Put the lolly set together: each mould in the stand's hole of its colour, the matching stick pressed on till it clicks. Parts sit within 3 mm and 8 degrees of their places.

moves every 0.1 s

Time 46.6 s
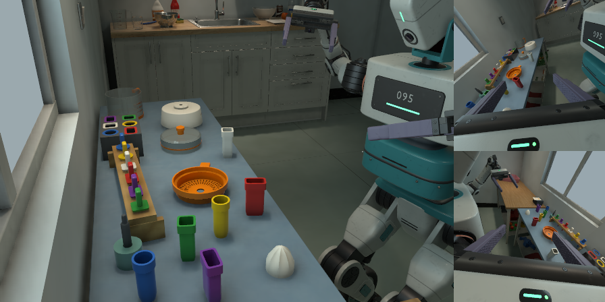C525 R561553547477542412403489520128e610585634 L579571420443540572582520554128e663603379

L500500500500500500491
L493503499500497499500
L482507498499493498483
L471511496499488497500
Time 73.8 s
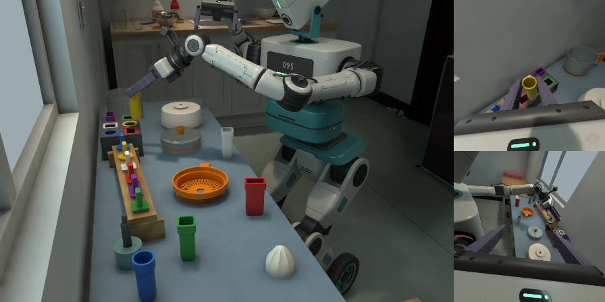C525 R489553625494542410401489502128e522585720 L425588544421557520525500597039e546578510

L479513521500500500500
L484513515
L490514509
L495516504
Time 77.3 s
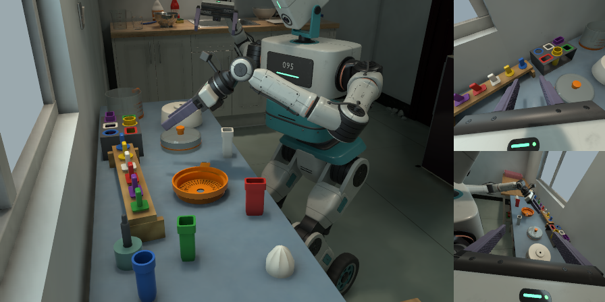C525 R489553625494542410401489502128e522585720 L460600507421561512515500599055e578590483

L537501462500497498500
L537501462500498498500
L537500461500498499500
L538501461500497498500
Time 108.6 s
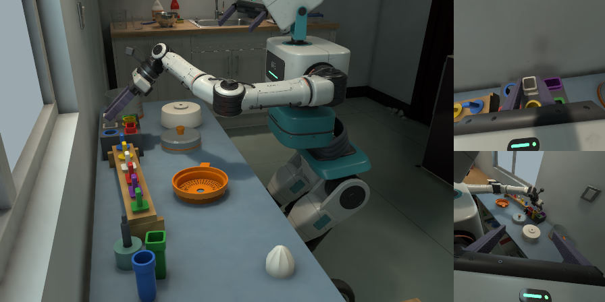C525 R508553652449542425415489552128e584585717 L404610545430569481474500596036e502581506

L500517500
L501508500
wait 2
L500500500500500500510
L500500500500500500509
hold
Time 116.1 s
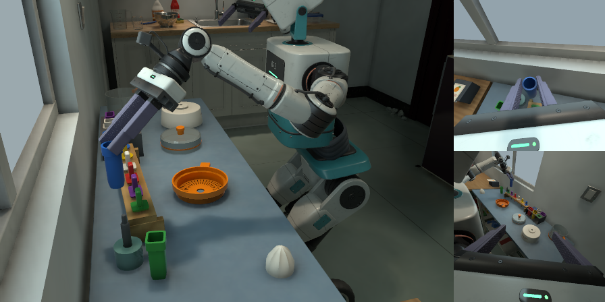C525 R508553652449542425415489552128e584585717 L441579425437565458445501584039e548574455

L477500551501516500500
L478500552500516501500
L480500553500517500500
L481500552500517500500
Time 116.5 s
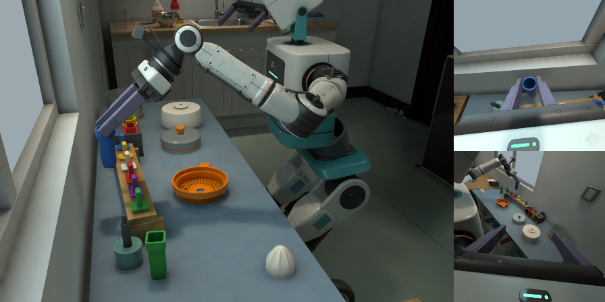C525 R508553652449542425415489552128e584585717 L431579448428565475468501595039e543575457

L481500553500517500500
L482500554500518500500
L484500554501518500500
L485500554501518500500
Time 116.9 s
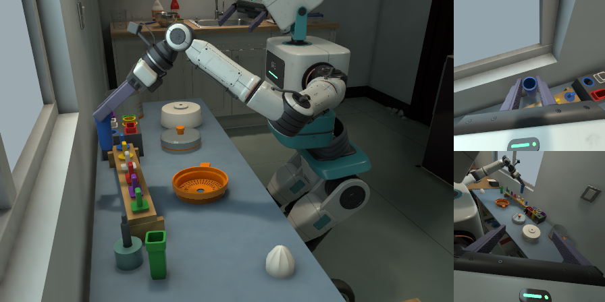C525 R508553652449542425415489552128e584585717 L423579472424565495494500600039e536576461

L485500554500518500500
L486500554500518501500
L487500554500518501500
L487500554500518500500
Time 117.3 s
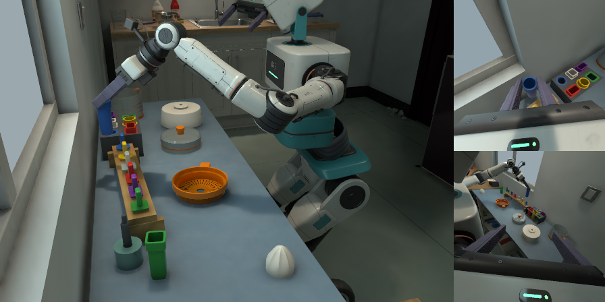C525 R508553652449542425415489552128e584585717 L417579496426565516522500598039e527576467

L487500553500518500500
L488501549500516500500
L490504541501514500500
L494511527501509500500
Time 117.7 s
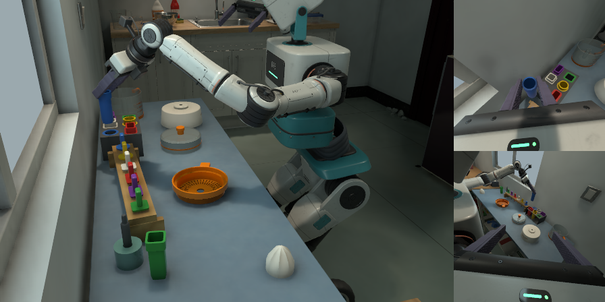C525 R508553652449542425415489552128e584585717 L411580518432565535545500589039e518576476

L497517514500505501500
L499512505
hold
hold
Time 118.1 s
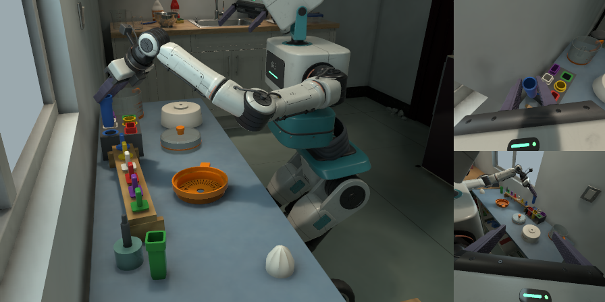C525 R508553652449542425415489552128e584585717 L411585522433564538549500587039e518579476

hold
hold
L497507511
L494514522
L493517525
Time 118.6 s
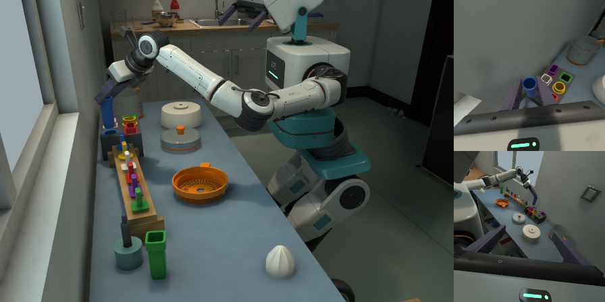C525 R508553652449542425415489552128e584585717 L409588526434565537549500587039e516580478

L495516520
L498518512
L499519504
L500521500
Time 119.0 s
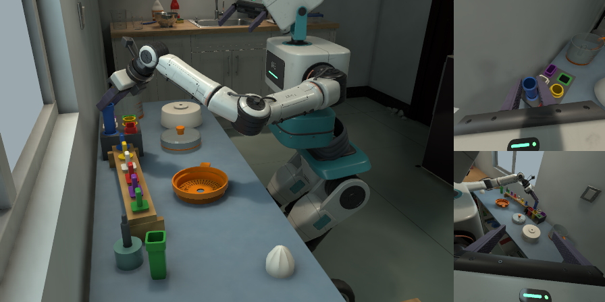C525 R508553652449542425415489552128e584585717 L408596532433565537549501587039e515584479

L500524500
L500529500
L500532500
L500526500
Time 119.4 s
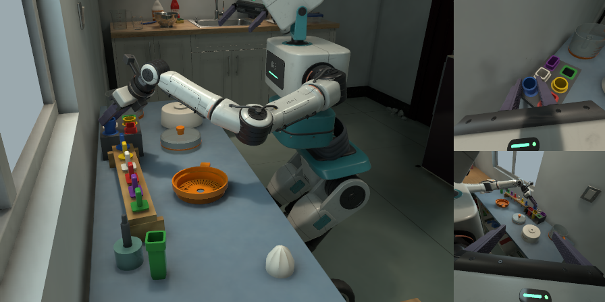C525 R508553652449542425415489552128e584585717 L408608532433564537549501587039e517590478

L501517500
L501508500
hold
L501500500
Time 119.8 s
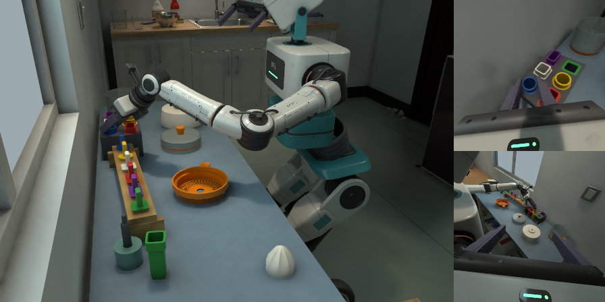C525 R508553652449542425415489552128e584585717 L408613532433564537549501587039e518592477

hold
L501500500500500499510
L501500500500500499509
hold
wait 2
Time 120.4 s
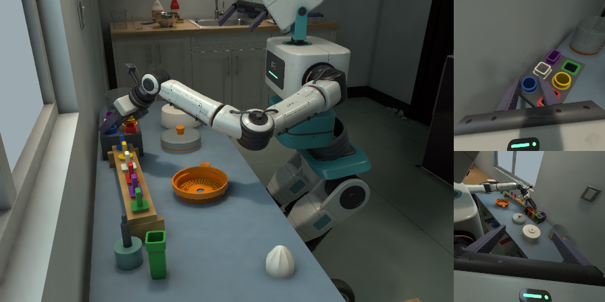C525 R508553652449542425415489552128e584585717 L408613532434565537549500587048e518592477

hold
hold
hold
L500487498
L502474494
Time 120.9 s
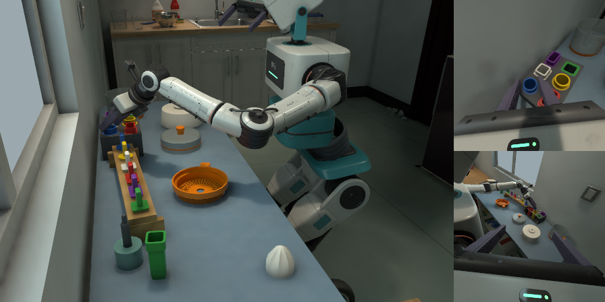C525 R508553652449542425415489552128e584585717 L408609531434565538549500587048e518591477

L507468483500498500503
L512471469500495500505
L516481458500494501500
L519493454501494501508
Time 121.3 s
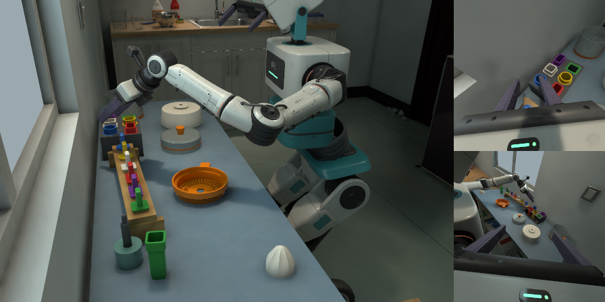C525 R508553652449542425415489552128e584585717 L414599517430564533543501590056e523586471

L520500452501494500500
L519500451500494500500
L519500451500493500500
L519500452500493500505
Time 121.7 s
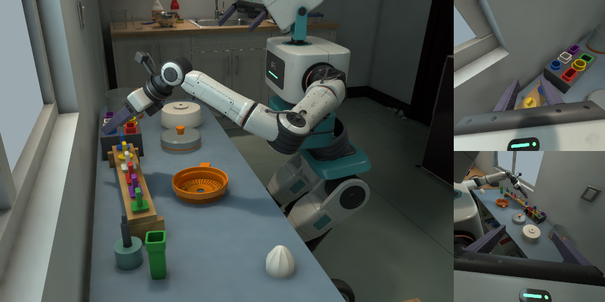C525 R508553652449542425415489552128e584585717 L423598495427563526533500594061e536588461

L520500451500494500500e529497484
L520500451500494500500e531495485
L520500451500493500500
L520500452500493500500
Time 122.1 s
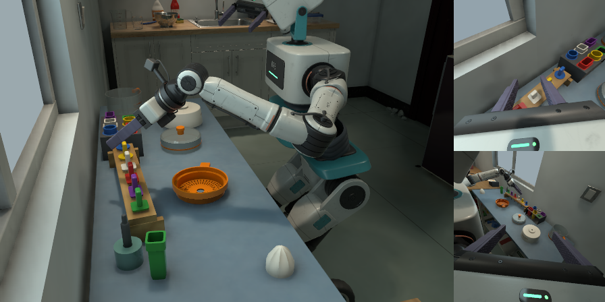C525 R508553652449542425415489552128e584585717 L432598473425563518524500597061e550586455

L520500452500494500500
L521501452500494500503
L521500452500493501500
L522500451500493501500
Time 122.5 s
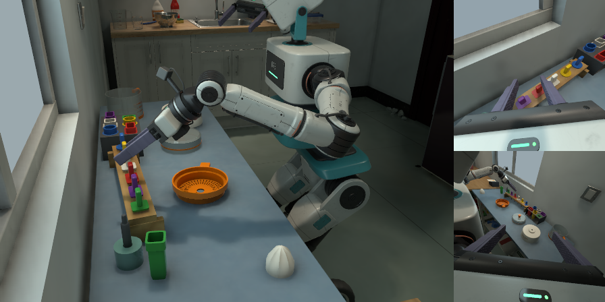C525 R508553652449542425415489552128e584585717 L441599452422562511514500599061e561585451

L522500452500494500500
L522500452500494500500
L522500453500494500500
L522500453500493500500
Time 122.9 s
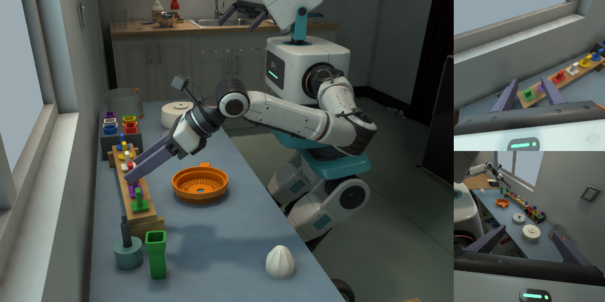C525 R508553652449542425415489552128e584585717 L451598430422562504505500600064e570583450

L522500452500493500500
L523500452500494500500
L523500452500494501500
L522502453499493501500
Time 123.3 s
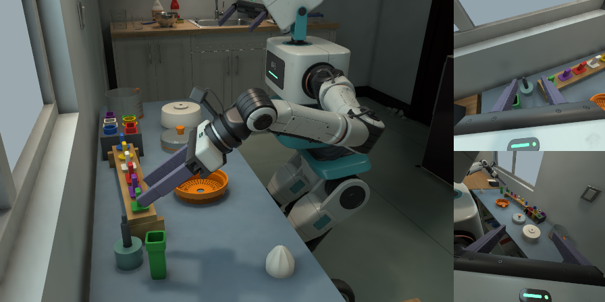C525 R508553652449542425415489552128e584585717 L461598409421561497495499600064e574582450

L520509458499494500500
L517516465500495500500
L510521478500497500500
L504522491
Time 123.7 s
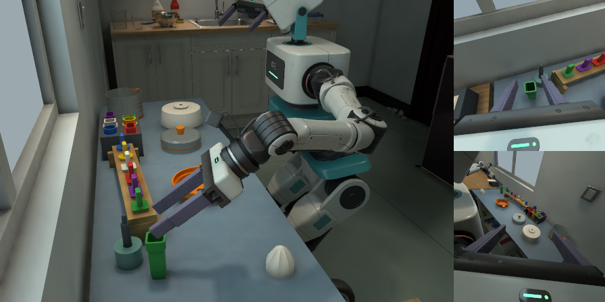C525 R508553652449542425415489552128e584585717 L467606396421561492490500599064e575582450

L501514498
hold
L500500500500499500500
hold
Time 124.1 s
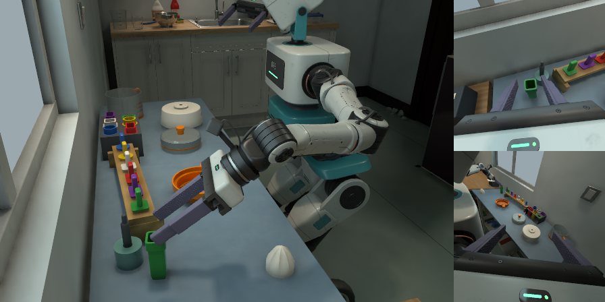C525 R508553652449542425415489552128e584585717 L468608396421561491489500599064e577583450

hold
L497507500
L495514500500501500460
L494516500500501500460
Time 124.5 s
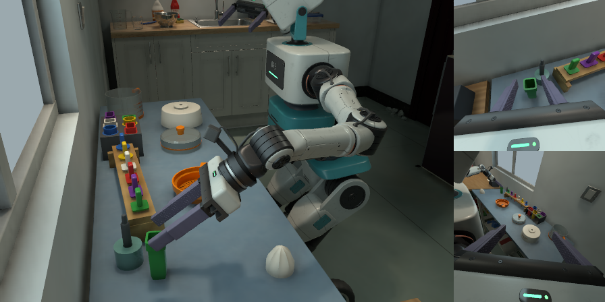C525 R508553652449542425415489552128e584585717 L466612396421561492490500599064e576583450

L495513499500500500460
L497507500
L499503500500500500460
L500501500500500500490
L500501500500500500490
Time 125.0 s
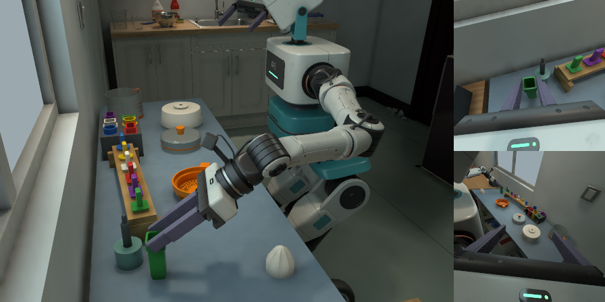C525 R508553652449542425415489552128e584585717 L465615396421561492490500599036e575585450

L500501500500500500490
hold
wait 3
L500486500
L500471500
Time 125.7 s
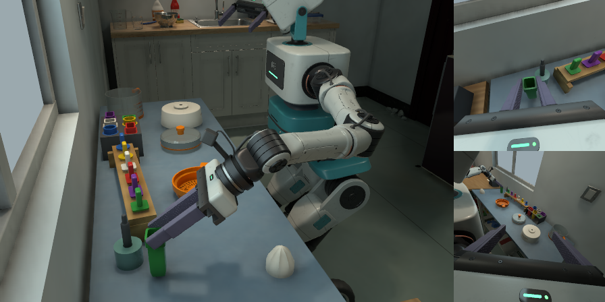C525 R508553652449542425415489552128e584585717 L465611396421561492490500599036e575584450

L500456500
L499449500
L498446503
L495448508
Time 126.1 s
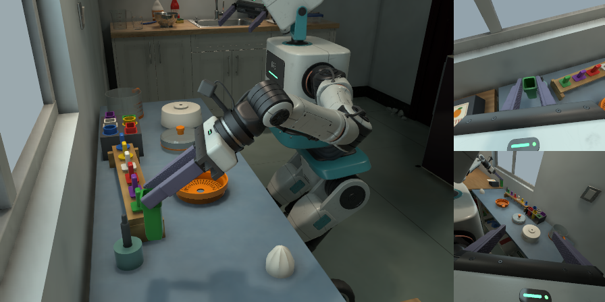C525 R508553652449542425415489552128e584585717 L465589397421561492490500599036e567581450

L487454517500499500500
L479463527e485487504
L473476536499499500500
L471488541500499500500
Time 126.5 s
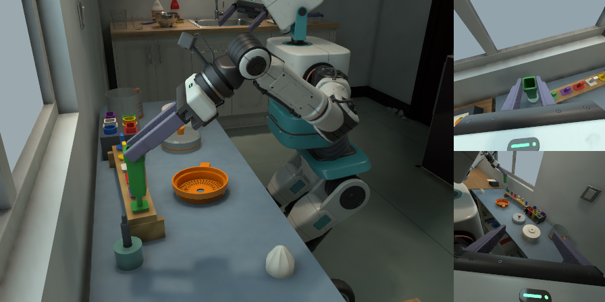C525 R508553652449542425415489552128e584585717 L455574410422561490488501599036e560575452

L469497544500499500500
L468500544500499501500
L468500544
L470500544501499500500
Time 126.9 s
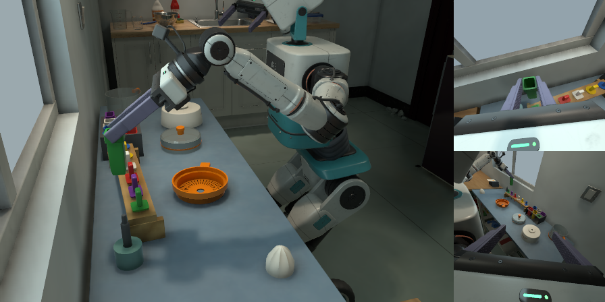C525 R508553652449542425415489552128e584585717 L441574429422561489486500599036e554577453

L472500546
L474500547500499500500
L476500548500499501500
L479500550500499501500
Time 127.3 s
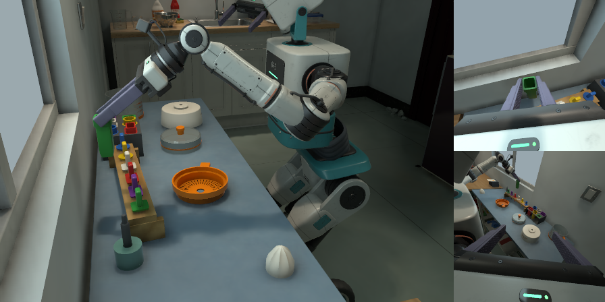C525 R508553652449542425415489552128e584585717 L430574451422561487484500599036e545577456

L481500550500499500500
L483499551500499500500
L485500552500499500500
L487500552500499500500
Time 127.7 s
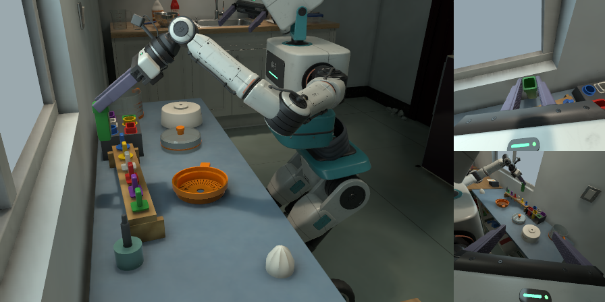C525 R508553652449542425415489552128e584585717 L422574474422561486482500598036e535576462

L489500552500499500500
L491500552500498500500
L493500553
L494500554500499500500
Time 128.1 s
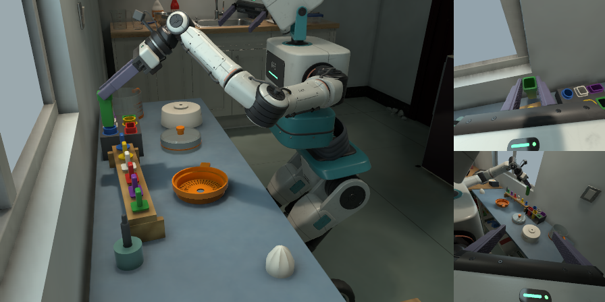C525 R508553652449542425415489552128e584585717 L419574497422561484480500598036e524574470

L496500553501498500500
L498500553
L501500554500499500500
L504500554
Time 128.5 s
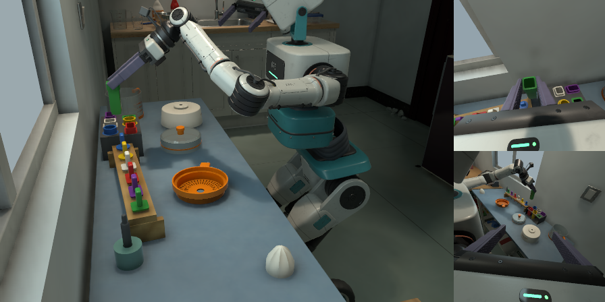C525 R508553652449542425415489552128e584585717 L418574521423561482477500597036e514571482

L506500553500498500500
L507500552
L508500553500499500500
L508501552500499500500
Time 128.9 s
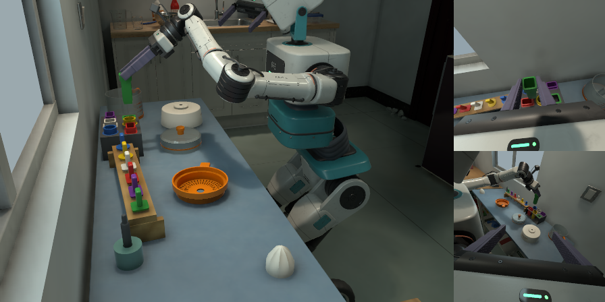C525 R508553652449542425415489552128e584585717 L422574544423561480475500597036e506567497

L507510548500499500500e490488532
L506520540500499500500e494492523
L504525524e496502512
L502524510
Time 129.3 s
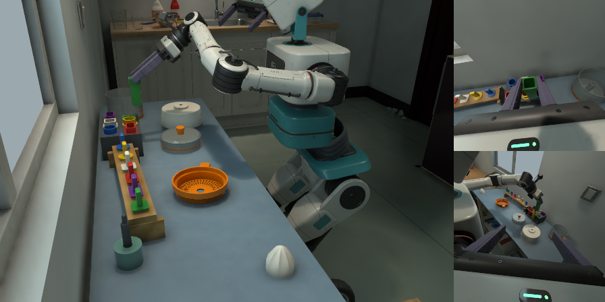C525 R508553652449542425415489552128e584585717 L424583559423560478473500596036e502565507

L500515502501500500500
L500505500
hold
hold
L490506505
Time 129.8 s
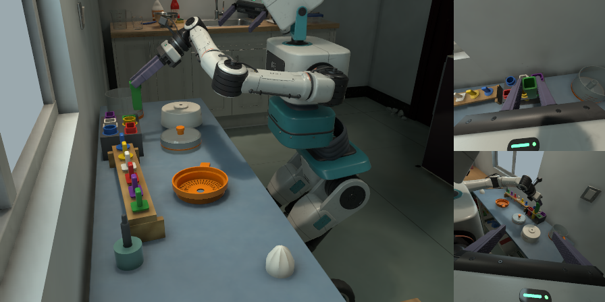C525 R508553652449542425415489552128e584585717 L424585559423561479473500596036e502567507

L480513511
L478517513
L482518510
L490518505
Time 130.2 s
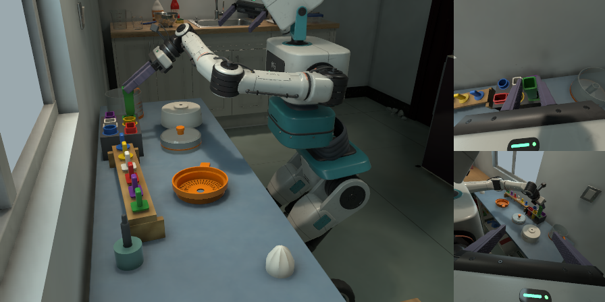C525 R508553652449542425415489552128e584585717 L415592564424561478473500596036e500570514

L497518502
L500521500
L500524500
L500529500
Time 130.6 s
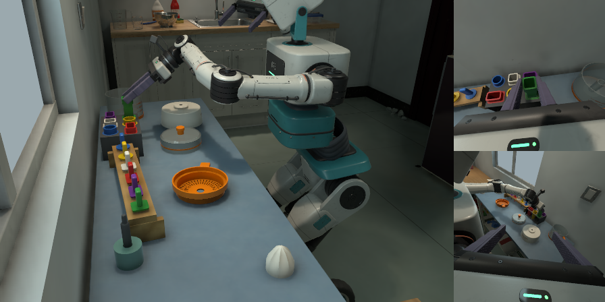C525 R508553652449542425415489552128e584585717 L415602564423561479473500596036e500575513

L500531500
L501526500
L501517500
L500508500
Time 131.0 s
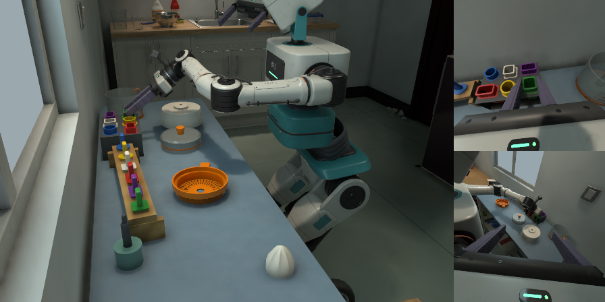C525 R508553652449542425415489552128e584585717 L415612564423560479473500596036e500581512

hold
hold
L500500500500500500510
L500500500500500500509
hold
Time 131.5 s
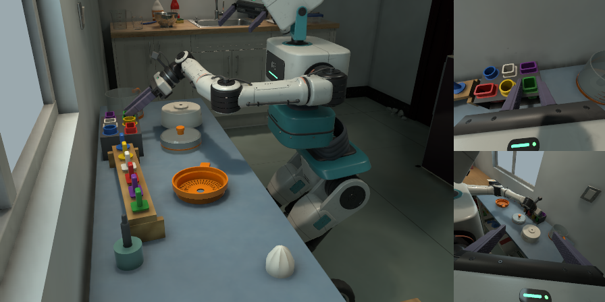C525 R508553652449542425415489552128e584585717 L415613564423560479473500596036e500581512

hold
hold
hold
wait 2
L501487498
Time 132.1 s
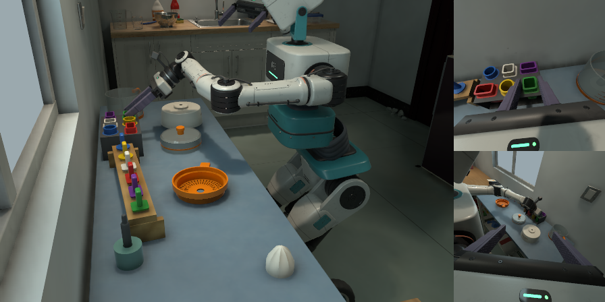C525 R508553652449542425415489552128e584585717 L415613564423561479473500596045e500581512

L502475494
L504471480500499499500
L507476466
L509486456500498499500
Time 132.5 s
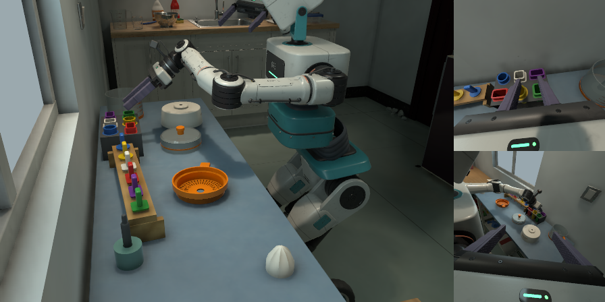C525 R508553652449542425415489552128e584585717 L417602556424561478472500596045e502576505

L510496451500498498500
L510500450501498498500
L511501450501498498500
L511501450500498498500
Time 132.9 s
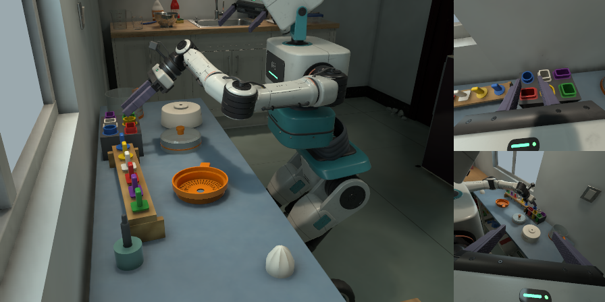C525 R508553652449542425415489552128e584585717 L421601534426563477470500595045e509577488

L510500450500497498500
L509501452
L509501457500498499500
L507502469500498499500
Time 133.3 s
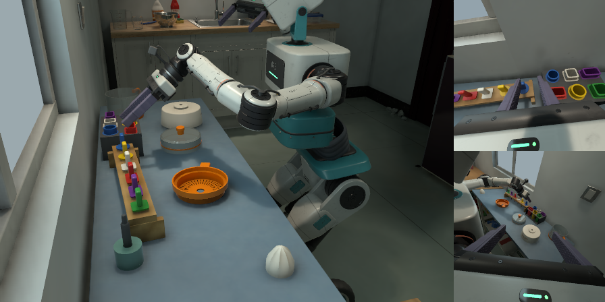C525 R508553652449542425415489552128e584585717 L426601513428565475467500594045e520579474

L504503482
L501502492
L500501497
hold
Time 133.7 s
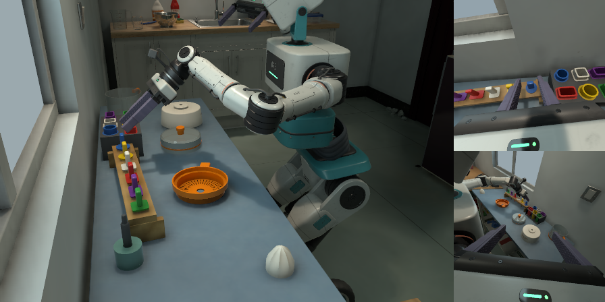C525 R508553652449542425415489552128e584585717 L427602508428565474466500594045e522579471

hold
L498508499
L495516498
L494521498
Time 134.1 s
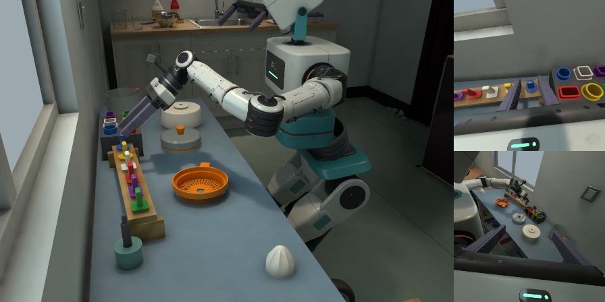C525 R508553652449542425415489552128e584585717 L425607507429565474466500594045e523581471

L494522498500500500460
L494520498500500500460e500504500
L495515499500500500460e500503500
L498507499
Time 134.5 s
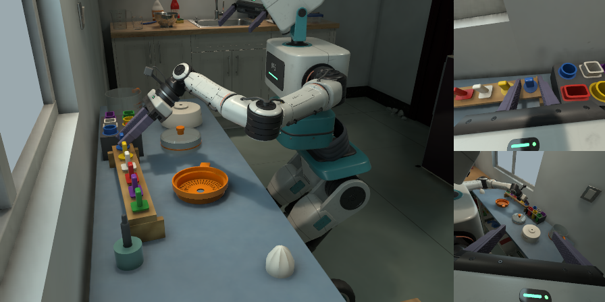C525 R508553652449542425415489552128e584585717 L423615506429565474466500594038e523584471

hold
L500500500500500500473
hold
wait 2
L500487500
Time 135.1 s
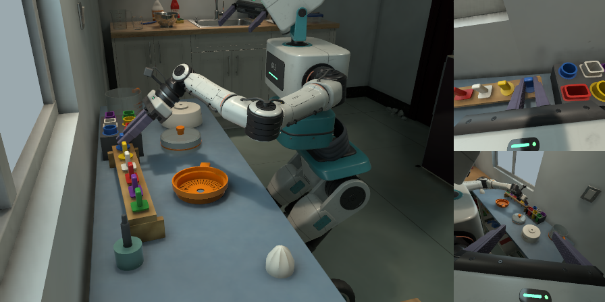C525 R508553652449542425415489552128e584585717 L423615506429565474466500594021e523584471

L500473500
L500460500
L500453500
L500450500
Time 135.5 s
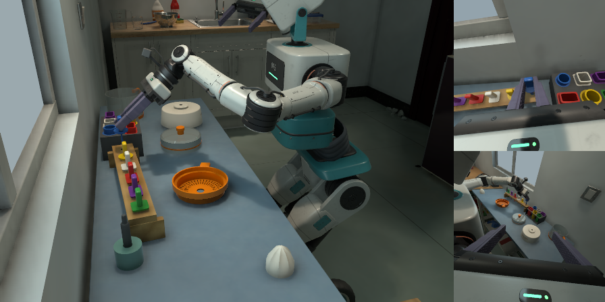C525 R508553652449542425415489552128e584585717 L423599506429565474466500594021e521577473

L500451501
L499455503
L497461509500501500500
L493475520500504501500
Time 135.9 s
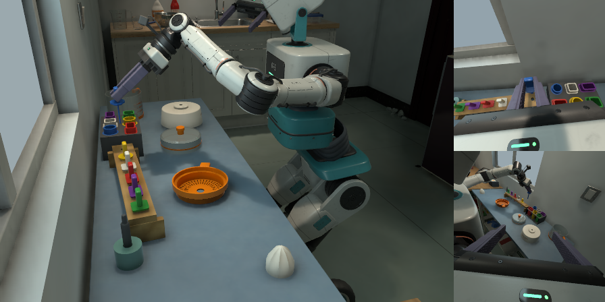C525 R508553652449542425415489552128e584585717 L422579508429566474466500594021e518567478

L490489528500505501500
L491498525500505501500
L494502517
L497503508500502501500
